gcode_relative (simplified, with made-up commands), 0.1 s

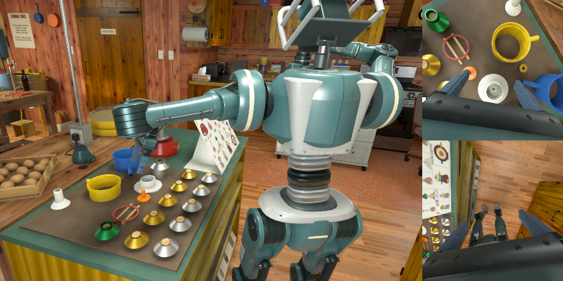R 395 -131 376, 0 0 -100, 0 -100 0, 110. L 214 562 127, -12 36 -93, 94 34 0, 98. Base. Camera -680 419 566, 92 -14 -36, -14 -99 3

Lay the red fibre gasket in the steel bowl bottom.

T2 G91 G1 X-21.1 Y3.3 Z-8.4 A-0.5 B-0.1 C3.0 S98.0
